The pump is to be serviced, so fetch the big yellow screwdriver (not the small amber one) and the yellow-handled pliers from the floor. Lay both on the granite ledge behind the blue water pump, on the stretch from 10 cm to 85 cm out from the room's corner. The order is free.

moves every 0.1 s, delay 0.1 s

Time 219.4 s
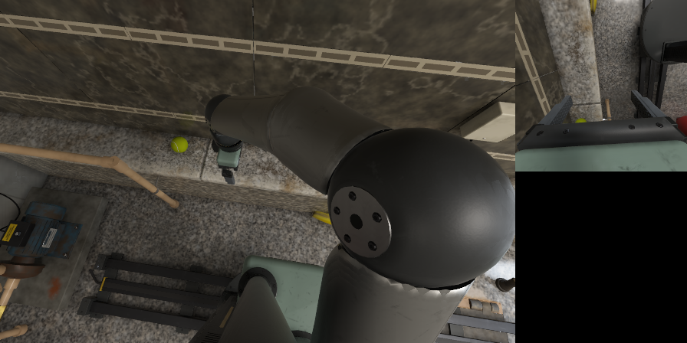C568 R482654319500600500485500401110e523539262 E599569

hold
E492499
E473497
E444494
E413491
E384488
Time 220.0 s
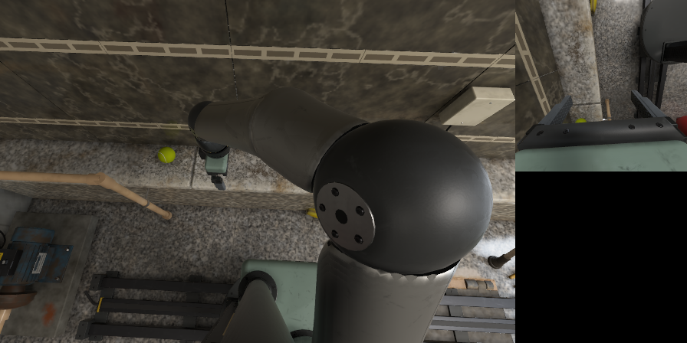C567 R467655314500600500505500400110e518539266 E588568

E362486
E349484
E344484
E349484
E362486
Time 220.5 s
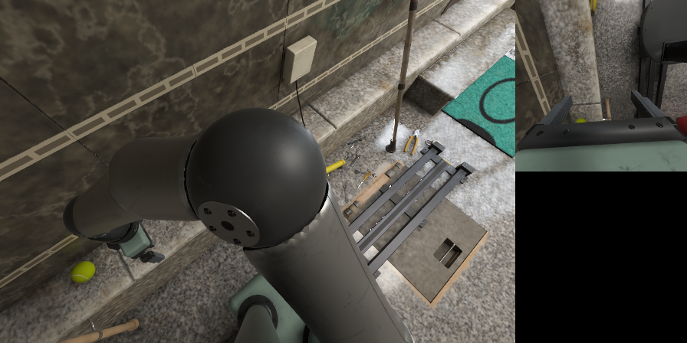C562 R422656267500600500575500434110e493540270 E542563

E384488
E413491
E446494
hold
hold
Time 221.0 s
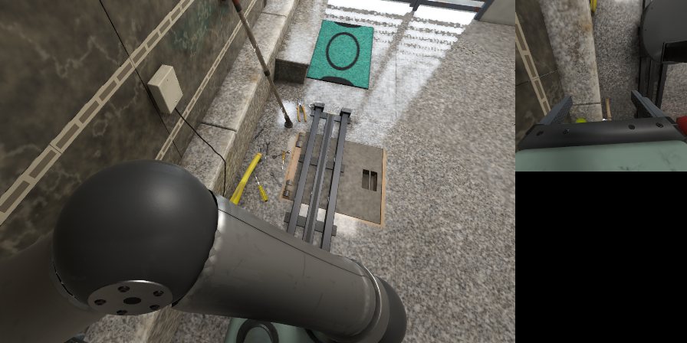C559 R417656230500600500596500474110e479541263 E516560

hold
hold
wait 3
B502500500
B506500500
B511500499
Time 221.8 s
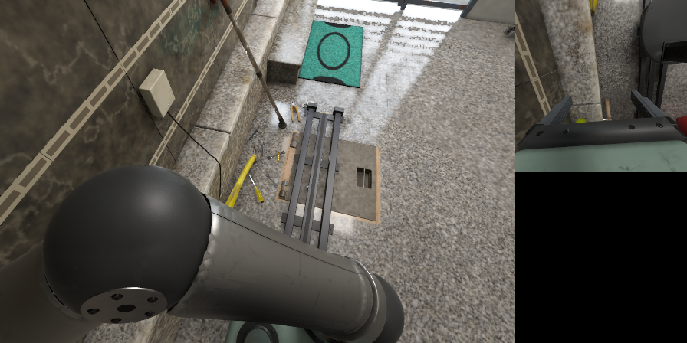C559 R417656229500600500597500475110e478541263 E515560

B516500499
B521500499
B525501499
B530501499
B535500499
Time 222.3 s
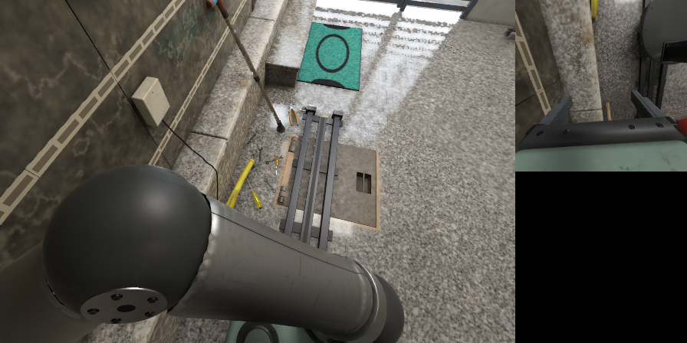C559 R417656229500600500597500475110e478541263 E515560

B539500498
B543501498
B547501498
B550500498
B554501497
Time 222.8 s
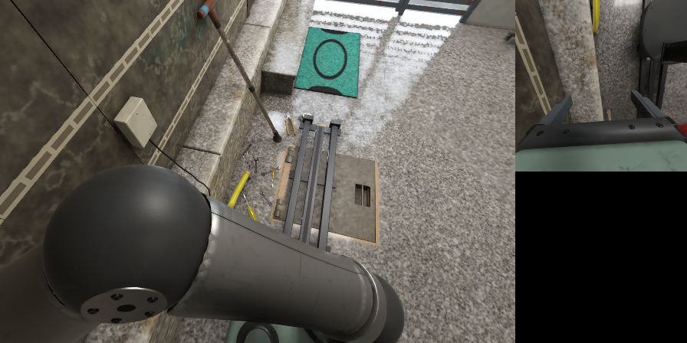C559 R417656229500600500597500475110e478541263 E515560

B557502497
B560501497
B563501497
B566502497
B568502497
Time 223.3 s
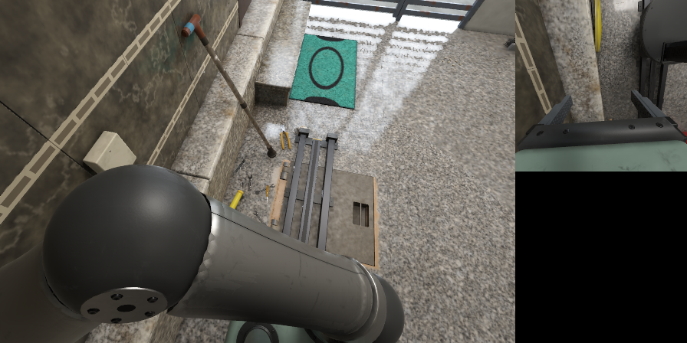C559 R417656229500600500597500475110e478541263 E515560

B570502497
B571503497
B572503497
B573503497
B573503497
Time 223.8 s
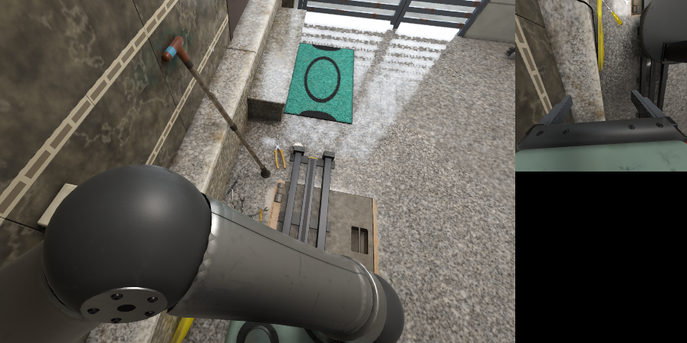C559 R417656229500600500597500475110e478541263 E515560

B574503496
B574503496
B574504497
B573504497
B572504497
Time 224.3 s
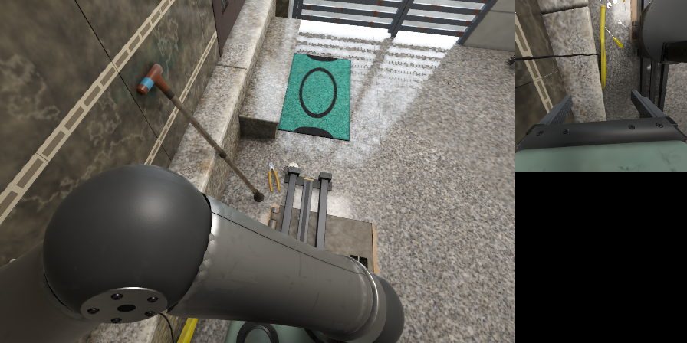C559 R417656229500600500597500475110e478541263 E515560

B570504497
B568504497
B566504497
B564504497
B562504497
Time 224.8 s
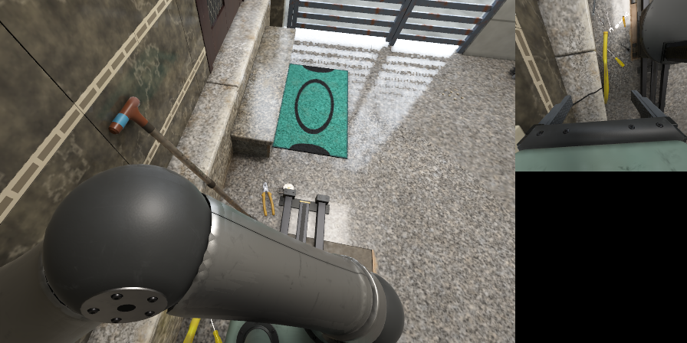C559 R417656229500600500597500475110e478541263 E515560

B559504497
B555504497
B552504498
B549504498
B545503498
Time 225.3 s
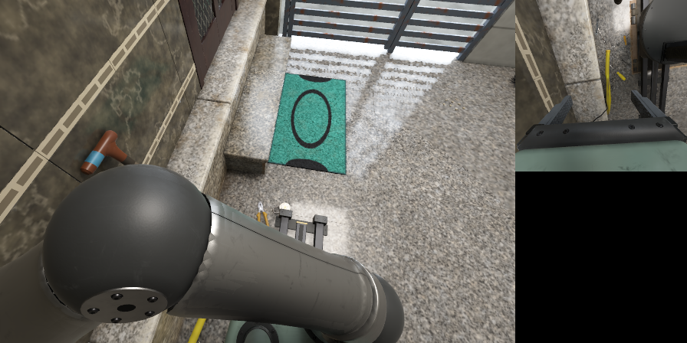C559 R417656229500600500597500475110e478541263 E515560

B540503498
B536503498
B532503499
B528503499
B523501499
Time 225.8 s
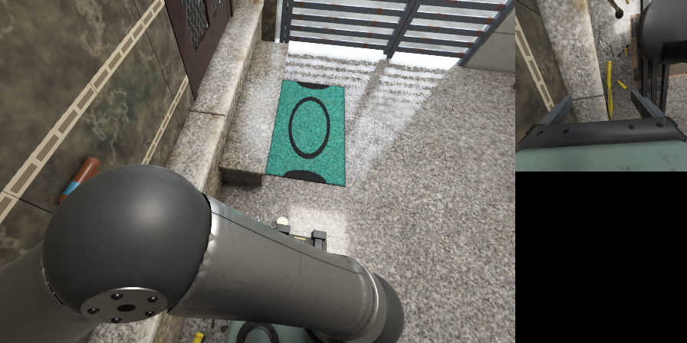C559 R417656229500600500597500475110e478541263 E515560

B518501499
B513502499
B508501500
hold
hold
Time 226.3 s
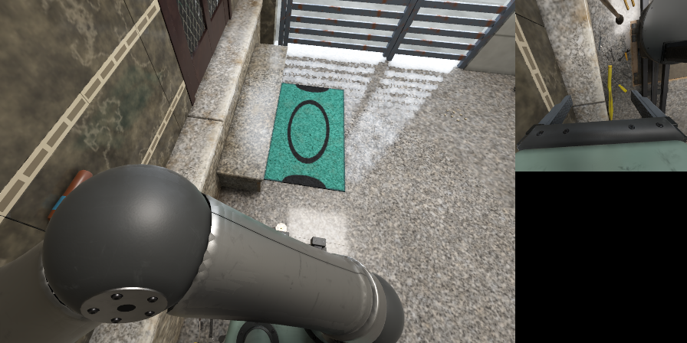C559 R417656229500600500597500475110e478541263 E515560

hold
hold
R509509511500499500471
R519519523500498500500
R525525532500497500500
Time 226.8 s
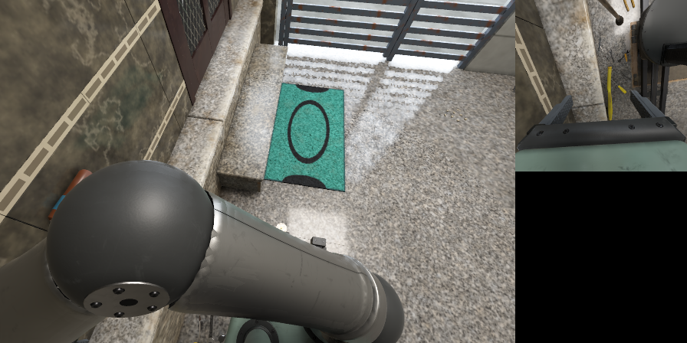C559 R421660233500600500597500476081e479540265 E515560

R528528535500496500500
R530529536500496500500
R530529536500496500500
R530529537500496500500
R531529537500496500500
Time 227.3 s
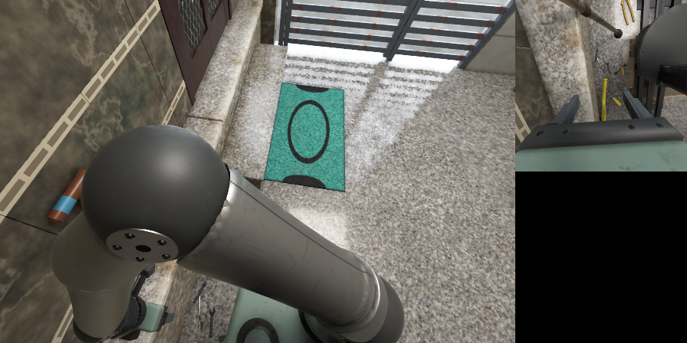C559 R437676253500600500599500484081e481541273 E515560

R530529537500496500500e497509517
R530529537500496500500e495511517
R530530537500497499500
R530529536500497500500
R530529536501496500500
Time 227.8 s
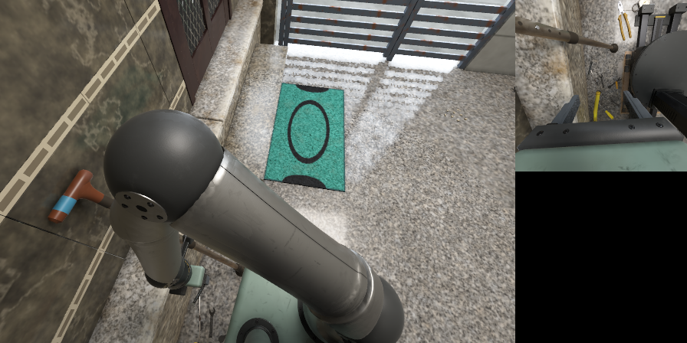C559 R453693274500600499600500490081e477547281 E515560

R530529536501496500500
R530530537500496500500
R529530537500496500500
R529531536501496500500e476533500
R528532535501496500500e476539502
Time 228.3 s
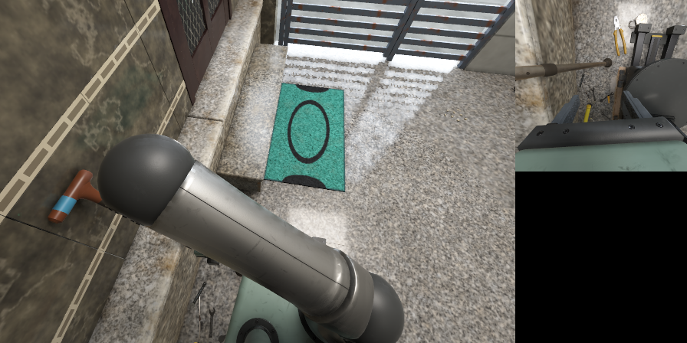C559 R470710294500600500600500498081e466561283 E515560

R527534534500497500500e478544508
R526537533500497500500e482548514
R525539531501496500500e486550516
R524541529501496500500e490552518
R521543527501496500500e495553520
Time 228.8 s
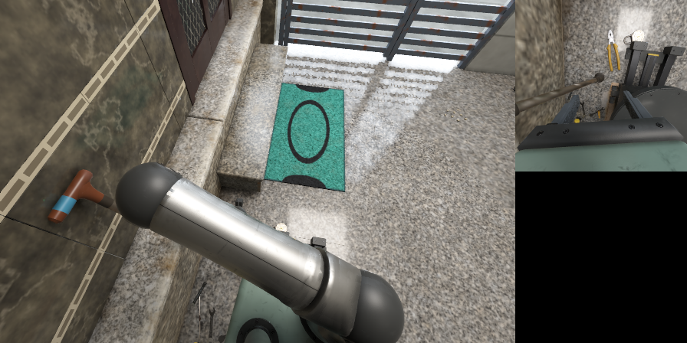C559 R484730311500600500600500506081e458587292 E515560

R520545525500496500500e498555518
R519547522500497500500
R517549520501497500500
R514551517501496500500e508554513
R511552515500496500500e510554509
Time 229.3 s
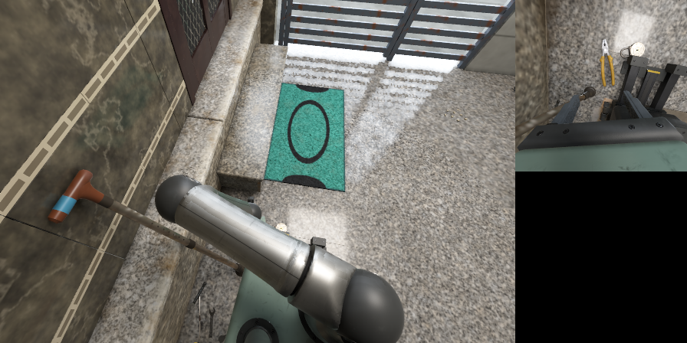C559 R493757323500600500599500513081e460617302 E515560

R509553512500496500500e512553506
R507552509501496500500e515550505
R506550506e516545503
R503545504e517541502
R501534502500499500500e514531501
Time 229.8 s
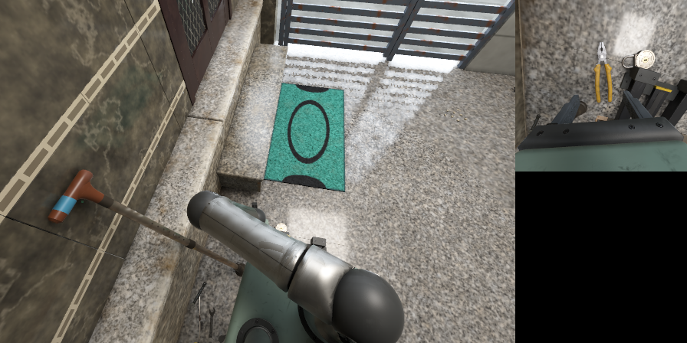C559 R497785328500600500598500518081e469643305 E515560

R500522500
R500510500
R500503500
hold
hold
R500502500
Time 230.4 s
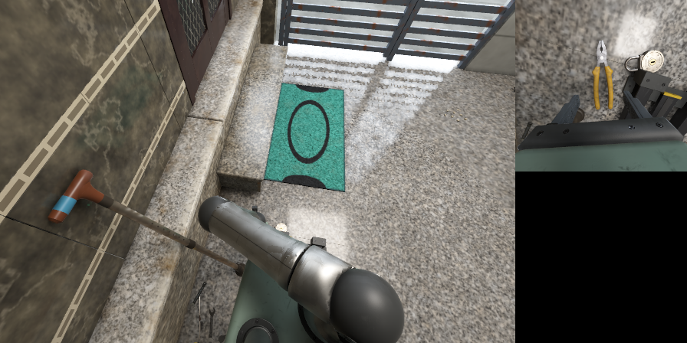C559 R497791328500600500598500519081e472649305 E515560

R500508500e500509499
R500517500e500517500
R500523500e501523500
R500523501e502523501
R500521501e501521500
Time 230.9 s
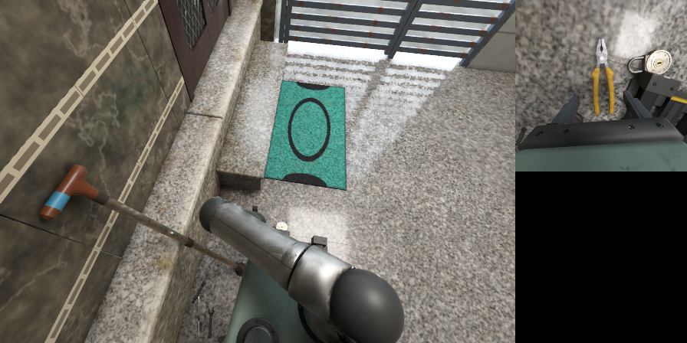C559 R497793328500600500598500519081e472650305 E515560

R500520500e500520500
R500516499e498517499
R500509500e496511499
Re497504499
hold
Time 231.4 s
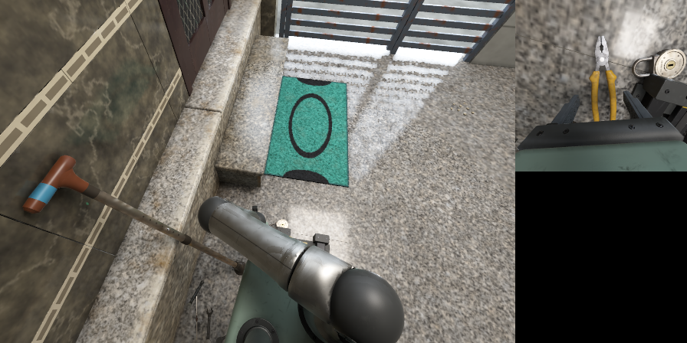C559 R497791328500600500598500519081e471648305 E515560

hold
hold
hold
Re505497508
Re512493520
R500500500e516491525
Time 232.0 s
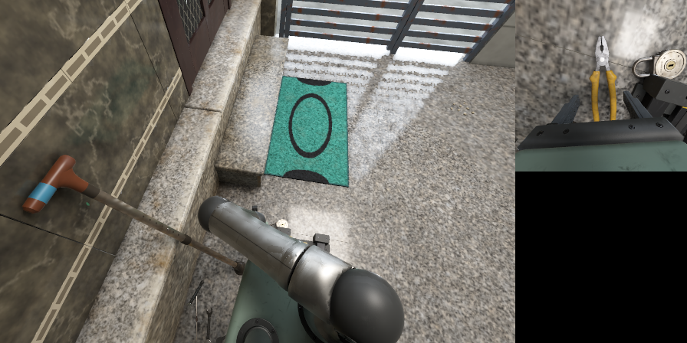C559 R497791328500600500598500519081e474647309 E515560

Re517492524
Re517492522
R501502500e516497517
R502510500500502501500e516508511
R503520500500503501500
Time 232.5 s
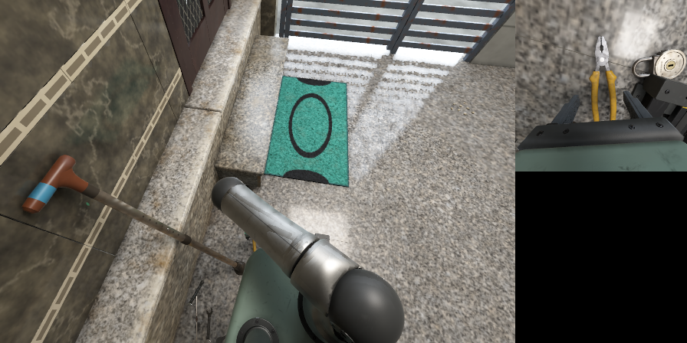C559 R497792328500600500598500519081e482645319 E515560

R504525499500503500500
R503524500
R501519500500501500500
R500512501
R499506500
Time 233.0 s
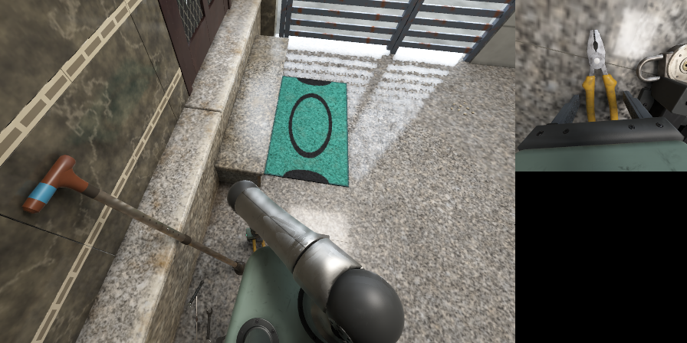C559 R499803328500600500599500515081e491655320 E515560

hold
hold
R501500500500500500460
R501500500500500500460
R500500500500500500460
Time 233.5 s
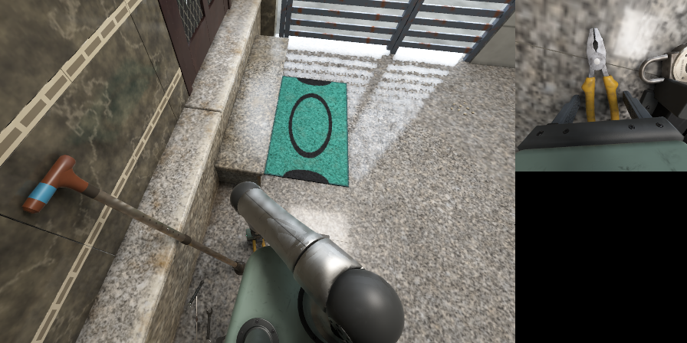C559 R499804328500600500599500515055e491656320 E515560

R500500500500500500490
R500500500500500500490
R500500500500500500490
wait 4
R500489500
R500476500
R499463501
R500454500
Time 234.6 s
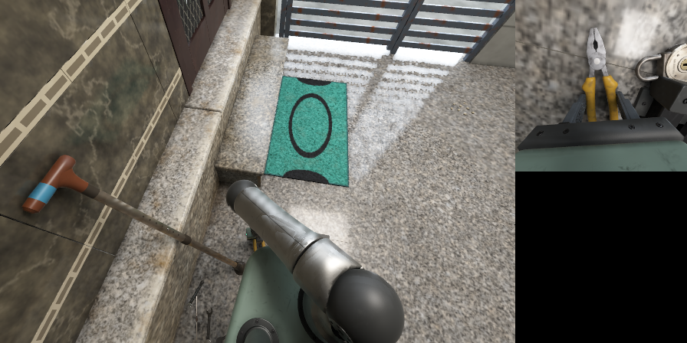C559 R499797328500600500599500515055e485647320 E515560

R501449501500498500500
R503448502500496500500e481454500
R505447503500494500500
R508448505500492499500
R511449508500491499500e497453504
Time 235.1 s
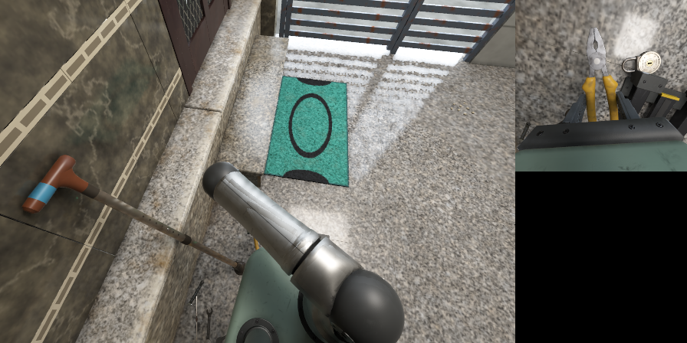C559 R500769329499600501598500522055e475621320 E515560

R512449509499491500500
R514450510499491500500e507453506
R516450511500492500500e509456504
R516451512500492500500e513456504
R517451512500492500500
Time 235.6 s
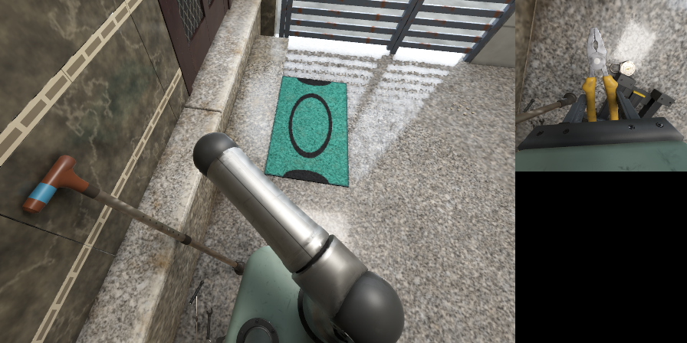C559 R508742334499600500593500538055e479596323 E515560

R516451512500491500500
R517451513500491499500e523451500
R517450512500491499500e522452495
R517450512500492500500e521454491
R517451512500492500500e518458487
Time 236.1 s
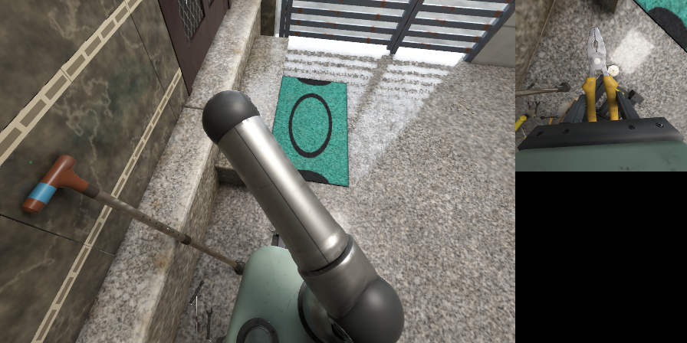C559 R517714341500600501585500553055e490569321 E515560

R516451512500492500500e514463483
R516451512500492500500e508466479
R516451512500491500500
R516451512499491500500
R516451512499492499500
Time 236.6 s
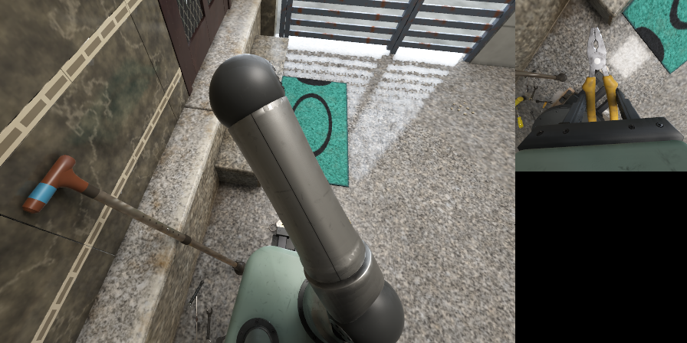C559 R526687348499600500575500566055e496550310 E515560

R516451512500492499500
R516451512500491500500
R516451513500491500500
R516451513500491500500
R517450512500491500500
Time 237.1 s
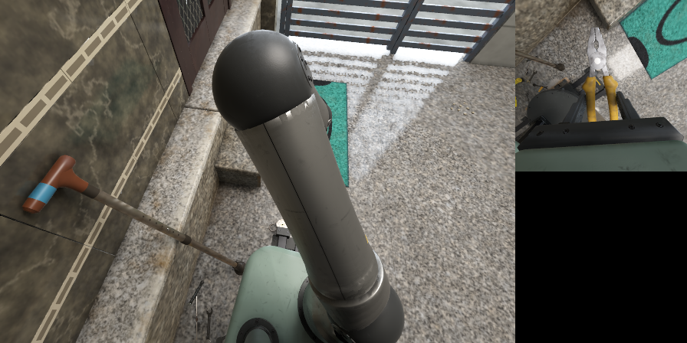C559 R535660354500600500563500577055e502537298 E515560

R517451512500492500500
R515455511500493500500
R512462510500493500500
R507478506
R502493502
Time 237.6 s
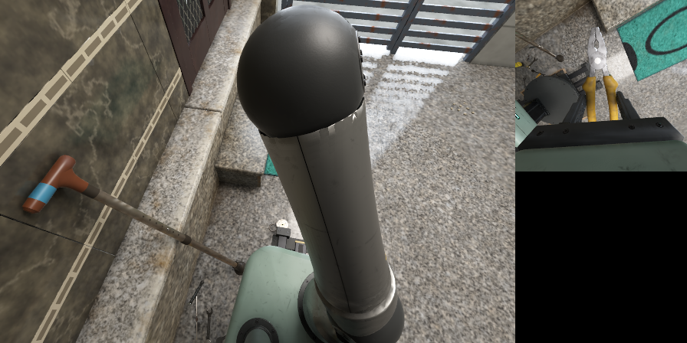C559 R543636360499600500551500586055e508531291 E515560

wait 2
R500499500
hold
B499500501
B497500504
B495499506
B493499509
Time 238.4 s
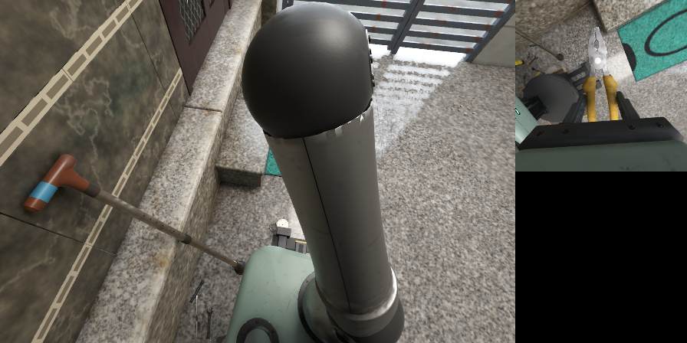C559 R543636360499600500552500586055e508531291 E515560

B491500511
B489499514
B487499517
B485500519
B482499521
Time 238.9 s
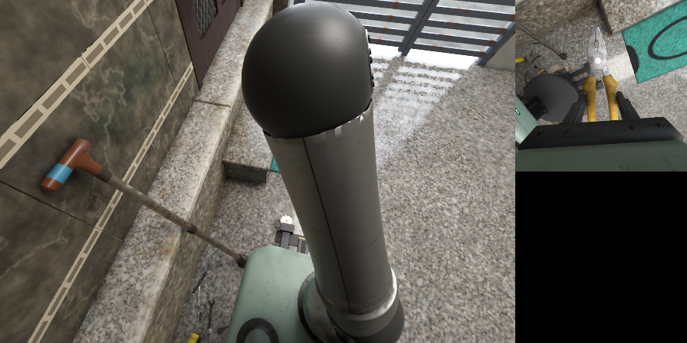C559 R543636360499600500552500586055e507531290 E515560

B480499523
B478500526
B475501529
B472501531
B469501532
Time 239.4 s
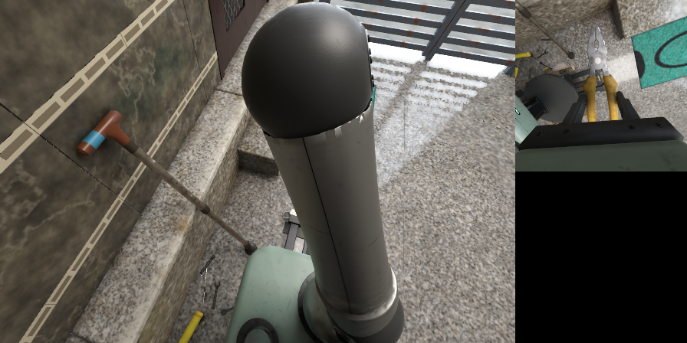C559 R543636360500600500552500586055e507531289 E515560

R501499500 B467503534
B464504537
B462505539
B459507541
B456509542
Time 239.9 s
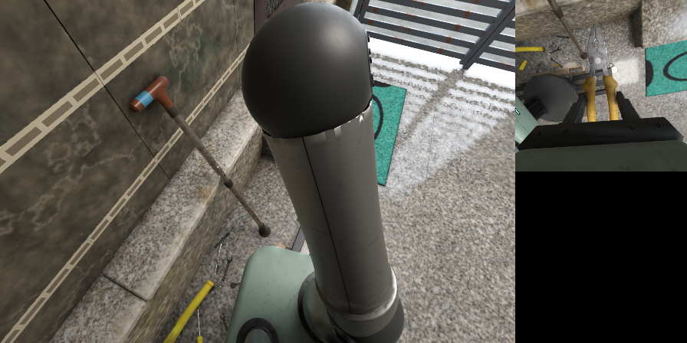C559 R543636360500600500552500586055e506531289 E515560

B453511544
B451513546
B449516547
B447518548
B445521550
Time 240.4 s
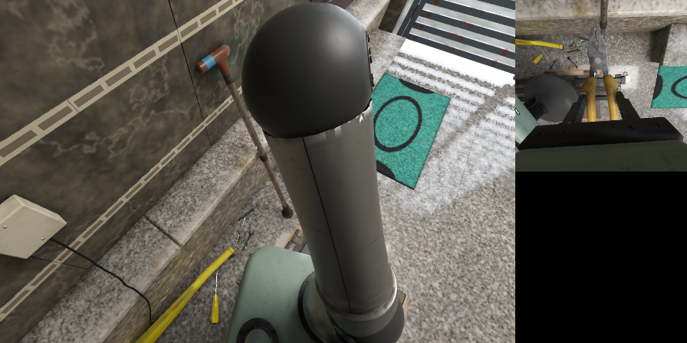C559 R543636360500600500551500586055e505531288 E515560

B443525551
B442527552
B441530553
B441534554
B441538555
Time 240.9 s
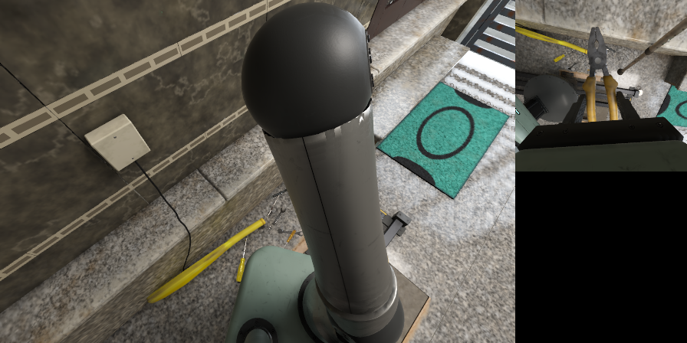C559 R543636360499600500552500586055e504531288 E515560

B441541556
B442544556
B443548557
B444551557
B446553557
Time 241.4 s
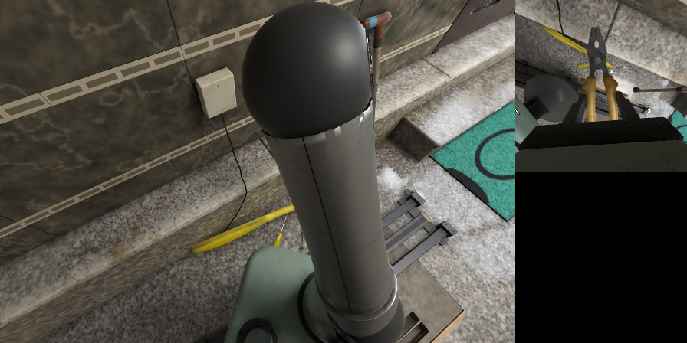C559 R543636360500600500552500586055e503531289 E515560

B449555557
B452558557
B454559557
B457560557
B461562556
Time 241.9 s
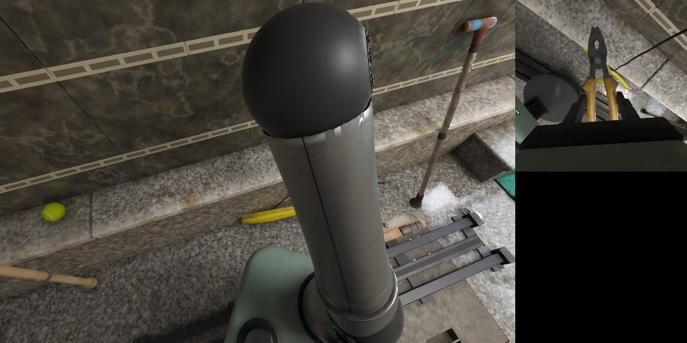C559 R543636360500600500552500586055e503531290 E515560

B463563556
B467563555
B471562555
B474561554
B478561553
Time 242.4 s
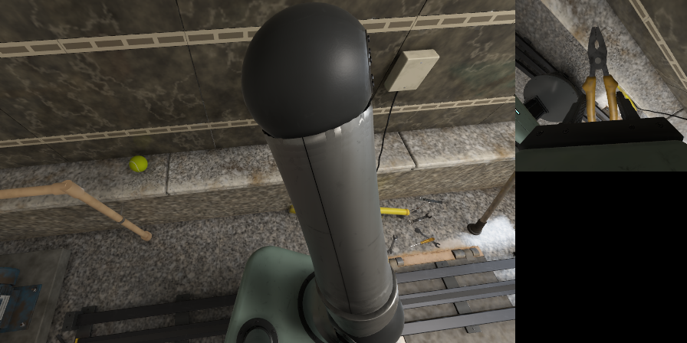C559 R543636360500600500552500586055e503531291 E515560

B481560551
B483558550
B486555549
B490553548
B492551547
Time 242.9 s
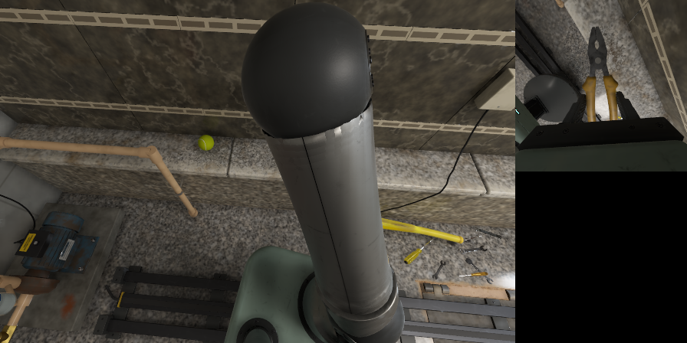C559 R543636360500600500552500586055e504531291 E515560

B494549545
B496546543
B498543542
B500540540
B500537538
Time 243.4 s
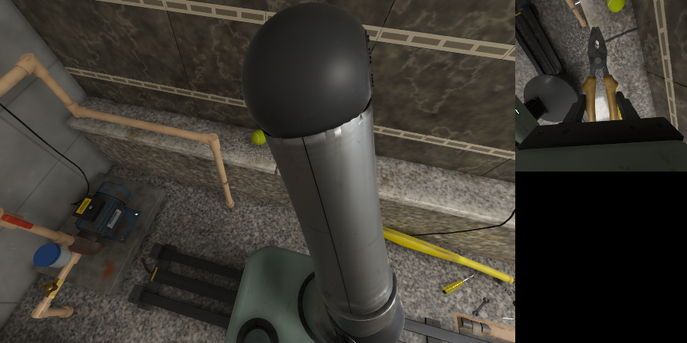C559 R543636360500600500552500586055e505531291 E515560

B501534536
B502531534
B503528532
B504526529
B503523527
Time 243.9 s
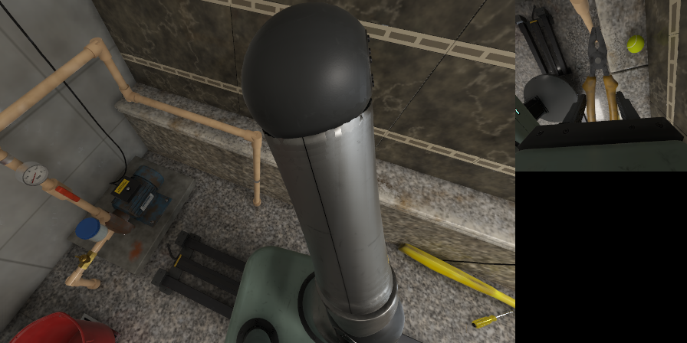C559 R543636360500600500552500586055e506531292 E515560

B503521525
B504518523
B504516520
B503514518
B502512515
